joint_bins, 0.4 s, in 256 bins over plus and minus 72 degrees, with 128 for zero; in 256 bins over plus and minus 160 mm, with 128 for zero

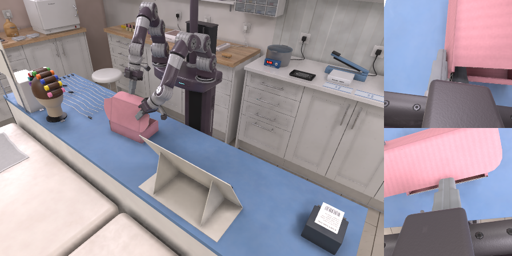R joints -26 19 15 96 -12 35 33, 483 -10 232, 29 0 -96, 4 -100 1, 0. L joints 8 33 30 78 62 48 -149, 556 114 153, 25 -63 -74, -96 -5 -29, 7. Torso joints 709. Base. Camera 1285 1012 860, -66 -50 -57, -61 79 2

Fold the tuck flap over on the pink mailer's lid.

129 137 132 124 125 119 130 0 128 128 128 128 128 128 128 0 128 128 128 128
